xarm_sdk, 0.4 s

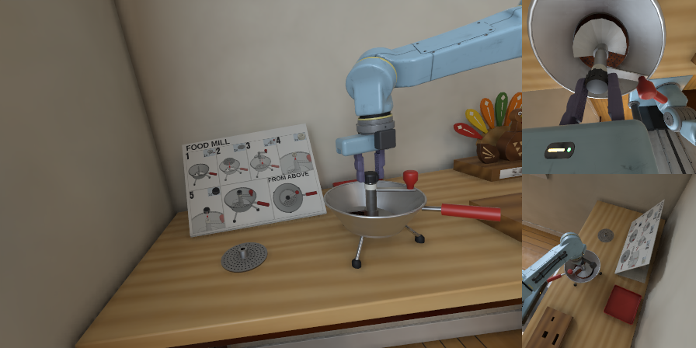R 452 302 167, 1 -1 -100, 8 -100 1, 30. Camera -30 531 338, 96 3 -26, -2 -99 -17
arm.set_servo_cartesian([451.5, 301.8, 166.6, 179.7, -0.3, 4.5])
arm.set_gripper_position(357)

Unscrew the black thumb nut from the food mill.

arm.set_servo_cartesian([458.8, 304.2, 165.7, 180.0, -0.5, 33.6])
arm.set_gripper_position(236)
